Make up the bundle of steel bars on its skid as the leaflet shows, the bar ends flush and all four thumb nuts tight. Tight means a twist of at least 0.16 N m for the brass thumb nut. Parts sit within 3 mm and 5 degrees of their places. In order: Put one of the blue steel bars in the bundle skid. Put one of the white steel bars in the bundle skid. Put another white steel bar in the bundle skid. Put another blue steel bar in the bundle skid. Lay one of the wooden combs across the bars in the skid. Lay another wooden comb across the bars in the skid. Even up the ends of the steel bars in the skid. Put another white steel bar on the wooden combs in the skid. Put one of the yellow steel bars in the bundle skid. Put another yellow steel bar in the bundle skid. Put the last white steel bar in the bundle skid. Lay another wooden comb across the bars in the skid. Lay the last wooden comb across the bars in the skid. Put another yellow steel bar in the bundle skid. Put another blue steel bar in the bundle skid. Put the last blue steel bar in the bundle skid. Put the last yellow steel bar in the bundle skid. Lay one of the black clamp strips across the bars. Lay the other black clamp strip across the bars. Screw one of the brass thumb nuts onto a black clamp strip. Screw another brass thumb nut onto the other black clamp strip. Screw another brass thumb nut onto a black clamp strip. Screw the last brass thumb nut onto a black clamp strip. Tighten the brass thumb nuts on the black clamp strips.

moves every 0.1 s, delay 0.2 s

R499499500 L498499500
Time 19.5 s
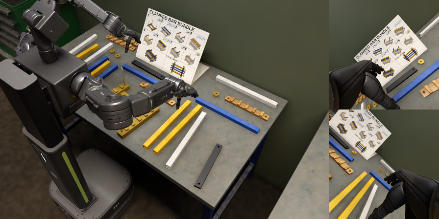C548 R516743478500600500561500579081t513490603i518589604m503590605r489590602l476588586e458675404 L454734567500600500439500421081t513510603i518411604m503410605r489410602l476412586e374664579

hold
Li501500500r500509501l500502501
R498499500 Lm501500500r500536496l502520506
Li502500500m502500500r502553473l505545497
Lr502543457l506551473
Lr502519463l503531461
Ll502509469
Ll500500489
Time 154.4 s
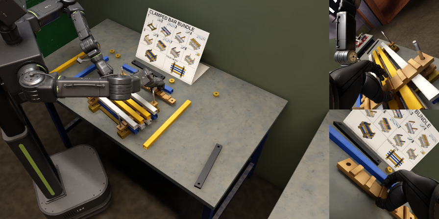C548 R482782536500600500559500580025t513521604i520558605m505558605r492534551l483533547e451696454 L418761534503600499429503570034t513484605i520438605m506437605r491466551l482467546e365692613

R484433466501470501500 L464502544r500500502
R484434467502469502500 L459511552500499501500r500500502l500500501
R484443467502469502500r500501498l500501499 L455516555501498501500l500500501
R484454466502469503500 L454518555r500500501l500500501e417514509
R485470465503469503500 L454519554500498501500l501500501e414519500
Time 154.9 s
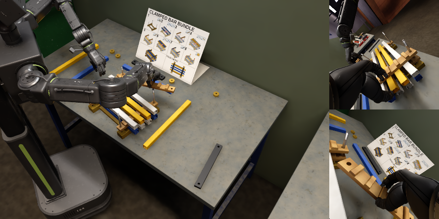C548 R476754522500600501522499598025t513521604i520558605m505558605r492534549l482533544e448685430 L405759551503600499428503569033t513484605i520438605m506438605r491466554l481467548e339690622

R485483464504469503500 L454520555e415518492
R485494464505469503500r500501499l500501499 L454520556501498502500l501500501
R486499464505469503500 L454519556
R486502464506469503500 L454519557
R487503464507470503500 L454519556501499501500
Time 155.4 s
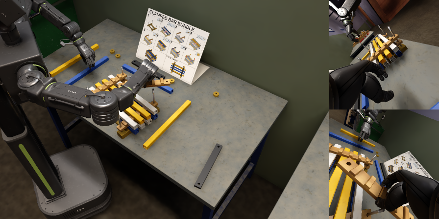C548 R469745507496600505476494597025t513521604i520558605m505558605r492535547l482535543e443691418 L386767575502600499426502567033t513484605i520438605m506438605r491466555l482467549e303696619

R487505466507472503500e495507490 L454519557501498501500
R488506468507474503500e496503493 L454519556
R490507475506479503500 L456518553
R493507481505484502500 L460517549501499501500
R495506489503490501500 L467514539
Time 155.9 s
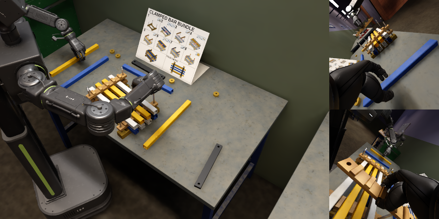C548 R463747492489599512439484577025t513521604i520558605m505558605r492535547l482535543e441694413 L366776600502600500425501566033t513484605i520438605m506438605r492466555l482467550e284697610

L475510529501499502500
L485505517
R499499499
hold
hold
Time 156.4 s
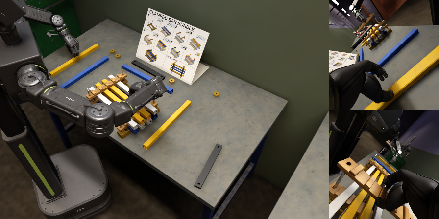C548 R462749489486598514431480569025t513521604i520558605m505558605r492535547l482535543e441695413 L355780614500600500424500565033t513484605i520438605m506438605r492466555l482467550e281698607

hold
R500500499501501501500
R501501498503501501500
R501503498
R501506498
R500505499
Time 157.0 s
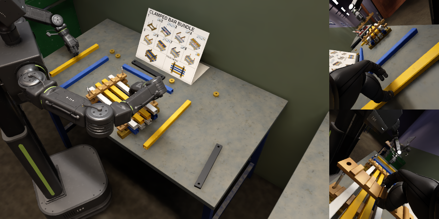C548 R462749489486598516431478569025t513521604i520558605m505558605r492535547l482535543e440696412 L355780614500600501424499565033t513484605i520438605m506438605r492466555l482467550e281698607

R498503500
R496501502
R495501503
R495501503498500498500
R497501503496500496500
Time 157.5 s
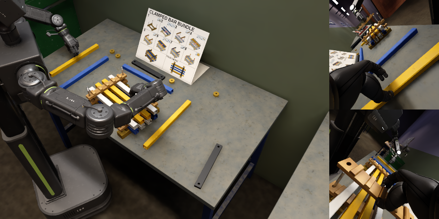C548 R462750489486598517431478569025t513521604i520558605m505558605r492535547l482535543e441696412 L355780614500600501424499565033t513484605i520438605m506438605r492466555l482467550e281698607

R498501501492500492500
R498501501490500489500
R498501500491500490500
R499501500494500493500
R499501499
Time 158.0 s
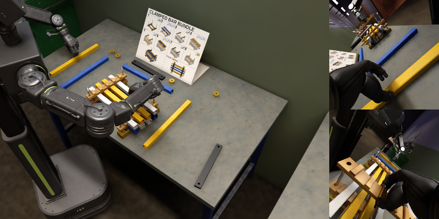C548 R461752490495600507430492571025t513521604i520558605m505558605r492535547l482535543e441694413 L355780614500600501424499565033t513484605i520438605m506438605r492466555l482467550e281698607

hold
hold
hold
R499509499499500500500e502500504 L500507499
R499520499t501520494i499491498r499501500e503504506 L501514498
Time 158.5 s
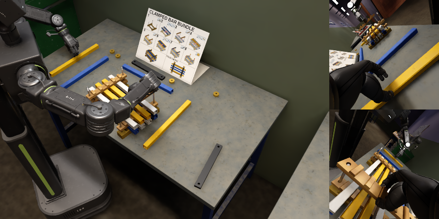C548 R461752490499600503430497571025t513521604i520558605m505558605r492535547l482535543e441694413 L355780614500600501424499565033t513484605i520438605m506438605r492466555l482467550e281698607

R499532499e504508507 L501519499e515497511
R500538499 L501520499e516495512
R500534499500500499500 L500516499e514496510
R499526499t501515496i499493498m500493497 L500511499t500497500i500503500m500502500e511498507
R498514499t500505499i500497499m500497499 L499506499t500491500i500508500m500508500
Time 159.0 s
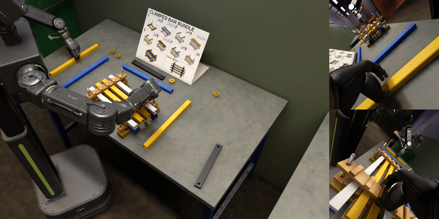C548 R461765490499600502429498571025t512521604i520558605m505558605r491536547l482535543e442697416 L356788614500600500424500565033t513484605i520438605m506438605r492466555l482467550e287696611

Rt500499500i500501500m500501500 Lt500496500i500504500m500504500
Rt500499500i500501500m500501500 L499501499500500499500t500493498i499503499m499503499
Rt500498500i500502500m500502500 L499500499t501488496i499505498m499504498r500500498l500500498
Rt500498500i500502500m500502500 Lt502482494i499509497m499508497
R499498500t500498500i500502500m500502500 L501498498500499500500r500500498
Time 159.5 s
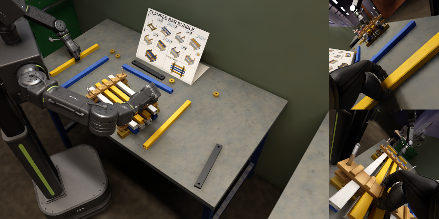C548 R461769490500600502430498571029t512518604i520560605m505560605r491536547l482535543e443699416 L355790614500600500424500565022t513477604i520443605m505443604r492466555l482467549e288696612

R499487500i500501500 L507490495500497500500t501484495i499509498r500500498l501500498
R499474501r500498502l501498502 L515480490500494500500r500500498
R500467507500504500500r500498503 L528470482500489500500r500500498l500500498
R500469515499509500500l500498502 L539462475500485500500r500500498l500500498
R502480528499516500500r500499503l500500504 L548458470500482500500
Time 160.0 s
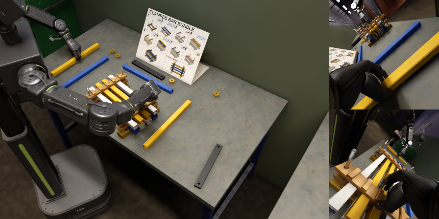C548 R461762491500600502430499572033t512516604i520562605m505562605r491534549l482534544e442696415 L360785611500600500420500560020t512476604i520444605m505443604r492466551l483467546e287695611

R503492541500522501500r501499503l500500504 L552456468500480499500r500500498l500499498
R503504551500526501500e513496528 L553457467499479499500
R503512557500530500500r500500502 L553457467499479499500
R503517559500531499500l500500501 L553457467499479499500r500499498l500499499
R503519560501532499500r500500502 L553457467500479499500
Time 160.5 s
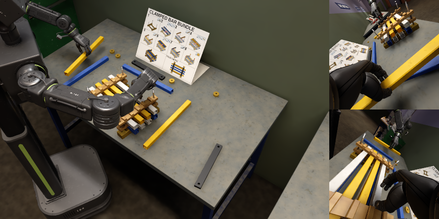C548 R463759509499600500457500590033t512516604i520562605m505562605r492533553l482533549e446694424 L382767598499600500406499534020t512476604i520444605m505443604r492466549l482466544e293695615

R503520560501532499500e512492552 L553457467500479499500
R503521560501532499500l501500501e510486562 L552458467500479499500e565496518
R503521560501532499500r500501501e506487568 L549460469499480498500
R503521560501532499500e502501565 L545463472500482498500r500499499
R503520560501532499500 L536469476500486499500
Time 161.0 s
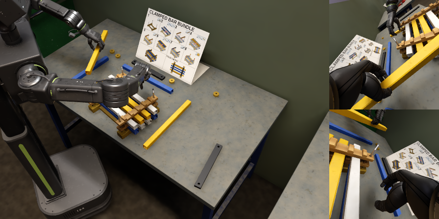C548 R465768535499600499504501600033t512516604i520562605m505562605r492533555l482533550e451690448 L405749584499600500400499504020t512476604i520444605m505443604r492465547l482465543e317695622

R503520560501532498500 L526476482500490499500
R503521558501530498500 L515486489500494499500
R502520554501528498500
R501516544501523498500 L500497498500499500500
R501513531501518498500
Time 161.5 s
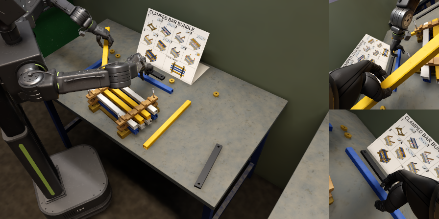C548 R467777561499600499547502588033t512516604i520562605m505562605r492534555l483533550e448698474 L417740577501600500401501489020t512476604i520444605m505443604r492464547l482465543e334691623

R500508517 L499498498
R500504506501505499500
hold
R500499499
hold
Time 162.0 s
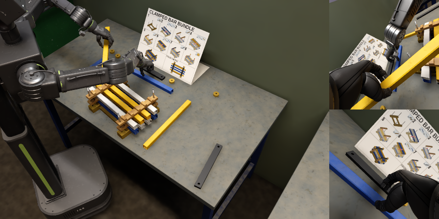C548 R467781570500600500561500579033t512516604i520562605m505562605r492534555l483533550e444704483 L416740577500600500401500489020t512476604i520444605m505443604r492464547l482465543e335691623

R499500499
R499506499
R500513498
R500517498500501500500
R500518498
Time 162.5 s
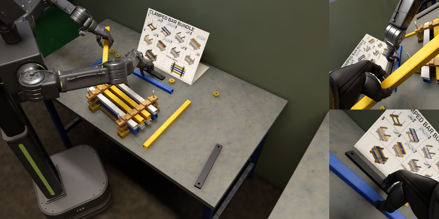C548 R467783570500600500561500579033t512516604i520562605m505562605r492534555l483533550e443705484 L416740577500600500401500489020t512476604i520444605m505443604r492464547l482465543e334691623

R499514498
R499510498t501503500i500498500m500497500
R499505499t501509500i500492500m500491500
R499503499t500504500i500496500m500496500
Rt500507499i500497500m500497499r500500499l500500499
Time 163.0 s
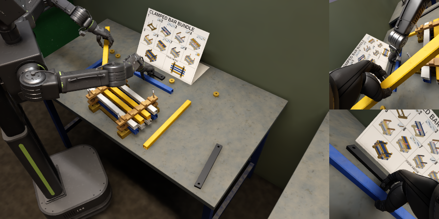C548 R467789570500600500562500579027t513520605i520559605m505559606r492534555l483533550e442710485 L416740577500600500401500489020t512476604i520444605m505443604r492464547l482465543e334691623

Rt501513496i499495498m500495497r500500497l500500498
Rt502519494i499492498m500491497
R500497498m500492497r500500498l500500498
R501485496500499500500i499492498m500491497r500500498l500500498
R503471492500498500500r500500498e510479490
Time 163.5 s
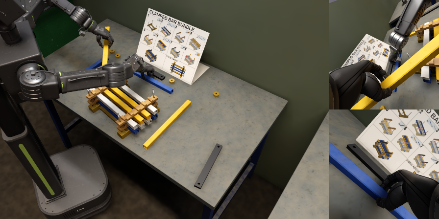C548 R467789570500600500562500579020t513523604i520556605m505556605r492534553l482533548e442710485 L416740577500600500401500489020t512476604i520444605m505443604r492464547l482465543e334691623

R506452484500495499500r499500498l500500498e516464477
R510437475500493500500r499500498e519456468
R514430467500491500500e519453458
R517429463500489500500r500501498l500501498e514456454
R518430460500488500500e510461452
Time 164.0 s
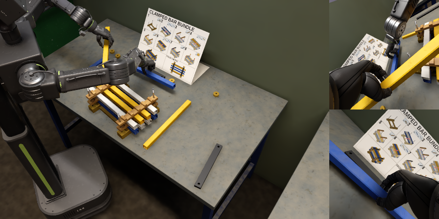C548 R471770563501600500556500583020t513523604i520556605m506556605r491534550l482533546e448696474 L416740577500600500401500489020t512476604i520444605m505443604r492464547l482465543e334692623

R518431459500488501500e506467452
R519438457500487501500e503476452
R521449454500486501500r500501499l500501499e501487454
R525467447500484501500e500501454
R529483439500482501500e499512454
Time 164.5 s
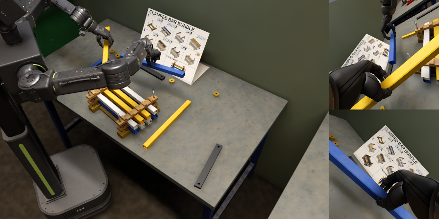C548 R479743545501600500539500592020t513523604i520556605m506556605r492535548l482535544e451682453 L416740577500600500401500489020t512476604i520444605m505443604r492464547l482465543e334692623

R532497432500480501500e497520455
R534503429500478500500
R535506428500478500500
R535507428500478500500
R533507431500479500500
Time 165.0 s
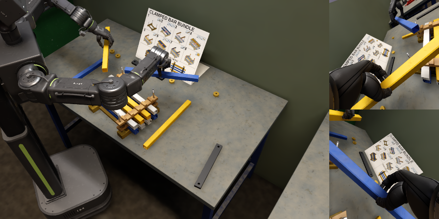C548 R493741517500600500511500599020t513523604i520556605m506556605r492535547l481535543e449690434 L417740577500600500401500489020t512476604i520444605m505443604r492464547l482465543e334692623

R530507436500480500500e500511499
R524505447500484500500
R517502461500488500500
R509500477500493500500
Li498509497m501508497
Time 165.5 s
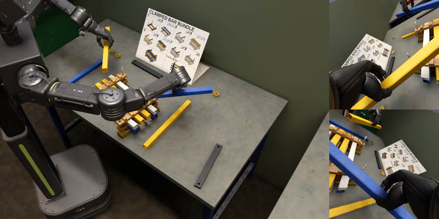C548 R506745492500600500484500599020t513523604i520556605m506556605r492535547l481535543e449695431 L417740577500600500401500489020t512476604i520444605m505443604r492464547l482465543e334692623

hold
hold
hold
hold
hold
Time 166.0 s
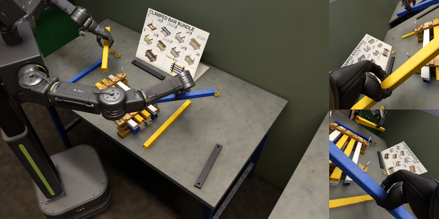C548 R507745489500600500481500598020t513523604i520556605m506556605r492535547l481535543e449695432 L417740577500600500401500489020t512476604i519444605m506443604r492464547l482465543e334692623

hold
hold
B497499500
B489495500
B477489501
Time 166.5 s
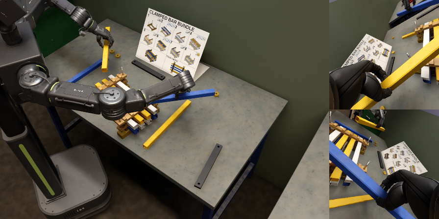C548 R507745489500600500481500598020t513523604i520556605m506556605r492535547l481535543e449695431 L417741577500600500401500489020t512476604i519444605m506443604r492464547l482465543e334692623

B466483502
B456479502
B449476501
B445474501
B443473502
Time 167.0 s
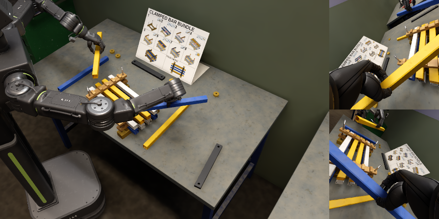C548 R494745472500600500481500598020t513523604i520556605m506556605r492535547l481535543e435695414 L402740560500600500401500489020t512476604i519444605m506443604r492464547l482465543e320692606

B444474502
B449476502
B456479502
B464483501
Rt500517495m499492497r500501499 B475488501
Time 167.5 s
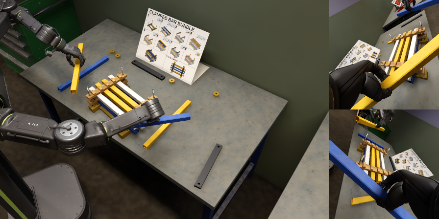C548 R474745448500600500480500598020t513523604i520556605m506556605r492535547l481535543e417695392 L383740535500600500401500488020t512476604i519444605m506443604r492464547l482465543e300692581

Lt503484495m499507498 B487494500
R500498503
hold
hold
hold
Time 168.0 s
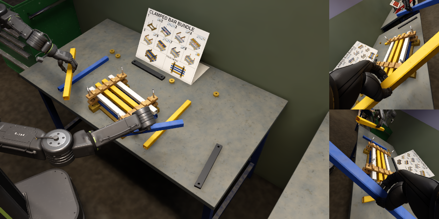C548 R470745444500600500480500598020t512523604i520556605m505556605r492536547l481535543e412696386 L379741530500600500401500488020t513477604i519444605m506444605r492464547l482465543e296692575

hold
hold
hold
hold
hold
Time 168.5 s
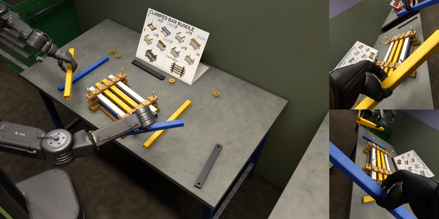C548 R470745443500600500480500598020t512523604i520556605m505556605r492536547l481535543e412695385 L378740530500600500401500488020t513477604i519444605m506444605r492464547l482465543e295692575

Lt500484495
hold
hold
L510497493500496500500
L523497485500491499500
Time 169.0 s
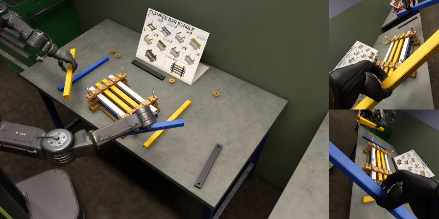C548 R470745443500600500480500598020t512523604i520556605m505556605r492536547l481535543e412695385 L378740530500600500401500488020t512477604i519444605m506444605r492464547l482465543e295692575

L541495474501484499500e568491486
L553495466502480498500e584475474
L561493461503477496500e592459459
L564493459505475493500e590452444
L564492459506474491500t502484495i500508498m499508496e584451429
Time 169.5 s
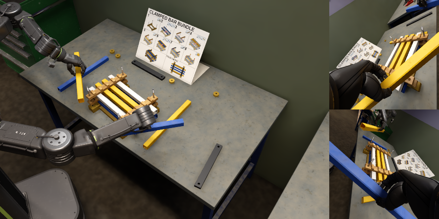C548 R470745443500600500480500598020t512523604i520556605m505556605r492536547l481535543e412695385 L396740519501600501406501466020t512477604i519444605m506444605r492464547l482465543e323685567

L562495460508475489500e575457417
L555502465508478488500e561471417
L545512471507482488500e548489424
L531526480505487490500e535509444
L519537488503492493500e526525463
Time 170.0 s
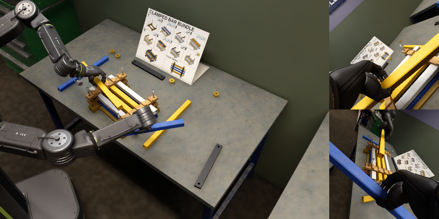C548 R470745443500600500480500598020t512523604i520556605m505556605r492536547l481535543e412695385 L423741503512598513425518437020t513477604i520444605m505444604r492464547l482465543e353670535

L508539494502496495500e517534482
L501534498e510535495
L498521500e505527501
Le502515502
L498501501500500500500
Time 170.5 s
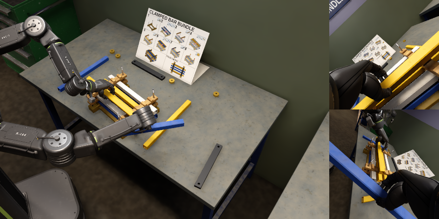C548 R470745443500600500480500598020t512523604i520556605m505556605r492536547l481535543e412695385 L428756500518597518431525432020t513477604i520444605m505444604r492464547l482465543e360681526

hold
hold
L497504500502500496500
L497509499503501493500
L496512499
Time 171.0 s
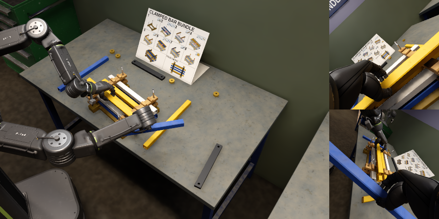C548 R470745443500600500480500598020t512523604i520556605m505556605r492536547l481535543e412695385 L428757500518597518431526432020t513477604i520444605m505444604r492464547l482465543e361683526

L497509499
L496505498
L495501497
L495499497498500502500
L496499499495500505500t501483495m500507498
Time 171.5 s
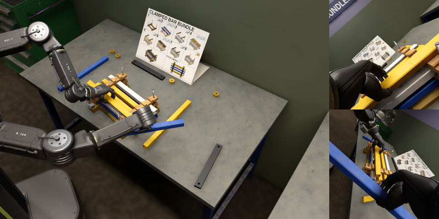C548 R470745443500600500480500598020t512523604i520556605m505556605r492536547l481535543e412695385 L428761499523595520432530433020t513477604i520444605m505444604r492464547l482465543e361686525

L499500502489500510500
L502501504485500514500
L504501506486500514500t500485496m500508497
L504502506489500511500t500489497i499507498m500506498
Lt500496499i500502499m500502499
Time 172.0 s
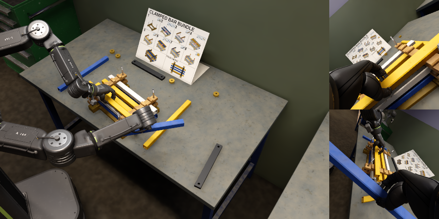C548 R470745443500600500480500598020t512523604i520556605m505556605r492536547l481535543e412695385 L428762500508599506429510430020t513476604i520443605m505443605r492464547l482465543e360687530

L501501503497500502500t501500500i500499500m500499500
Lt500501500i500498500m500498500
Li500497500m500498500
Lt500501499m500498500
Li500499500m500499500
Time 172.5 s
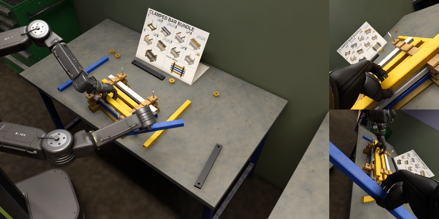C548 R470745443500600500480500598020t512523604i520556605m505556605r492536547l481535543e412695385 L429763500503600500429502430025t512479604i520441605m505441605r492464547l482465543e359688531

hold
L497497501t501501500i500499500m500498500
L496488502500501500500
L494478506500503500500
L489475515500508500500t500502500i500499500r500500501l500501502
R496497502500501500500 L481481526500513500500r500500503l500502502
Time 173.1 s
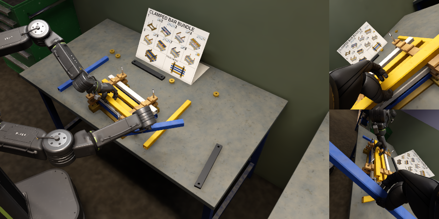C548 R470745443500600500480500598020t512523604i520556605m505556605r492536547l481535543e412695385 L429761501503600500429502430029t513481604i520439605m505439605r492464547l482465543e358686533

R491496512500505500500 L473489540500520500500t499502501r500501503l501502503e466484546
R484495525500510500500 L465497550501526501500r500502505l501501505e455487553
R476494541500518499500 L460502557501529501500r500500503e446491555
R468493554501524499500t502517494 L458504559500530501500m500499501r500500503e439494552
R463493563502528498500 L458506560500531501500e435505548
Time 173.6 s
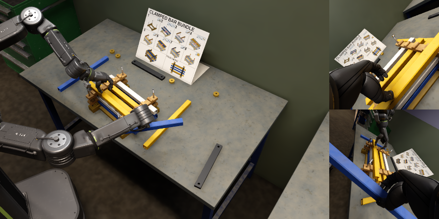C548 R467744448500600500488500599020t512523604i520556605m505556605r492536547l481535543e412694383 L419755516503600501413503452032t513483605i520439605m505439605r492466552l482467548e342679553

R461494566504530498500 L458510560500531501500r500500502l500500501e432516543
R460496568506530497500 L459516560500531501500e433527536
R460499568507530496500 L459523560500531501500e437528527
R461504565508528495500 L460527558500530501500r500501501e451523517
R463509561510527495500e506500543 L463527556501529500500e458526511
